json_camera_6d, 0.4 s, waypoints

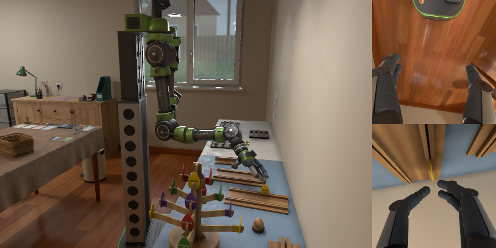R 344 239 1244, 65 76 1, 30 -27 91, 14, tips 0 -16 145, 12 15 147, -12 15 146. L -153 10 2112, 0 97 24, -100 -1 5, 126, tips 0 75 145, 12 -74 147, -12 -74 147. Base. Camera 1404, 0 -97 -24
{"right": {"position": [0.344, 0.239, 1.244], "rotation": [-0.697, 0.589, 0.408, 0.305, -0.272, 0.913], "gripper": 0.014, "thumb": [0.000, -0.016, 0.145], "index": [0.012, 0.015, 0.147], "middle": [-0.012, 0.015, 0.146]}, "left": {"position": [-0.153, 0.010, 2.112], "rotation": [-0.050, 0.240, -0.970, -0.999, -0.012, 0.049], "gripper": 0.126, "thumb": [0.000, 0.075, 0.145], "index": [0.012, -0.074, 0.147], "middle": [-0.012, -0.074, 0.147]}, "base": [0.000, 0.000, 0.000]}

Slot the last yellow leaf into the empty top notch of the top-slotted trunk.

{"right": {"position": [0.345, 0.279, 1.252], "rotation": [-0.699, 0.584, 0.413, 0.305, -0.279, 0.911], "gripper": 0.007, "thumb": [0.000, -0.013, 0.145], "index": [0.012, 0.010, 0.147], "middle": [-0.012, 0.011, 0.146]}, "left": {"position": [-0.153, 0.010, 2.112], "rotation": [-0.050, 0.241, -0.969, -0.999, -0.011, 0.049], "gripper": 0.126, "thumb": [0.000, 0.075, 0.145], "index": [0.012, -0.074, 0.147], "middle": [-0.012, -0.074, 0.147]}, "base": [0.000, 0.000, 0.000]}
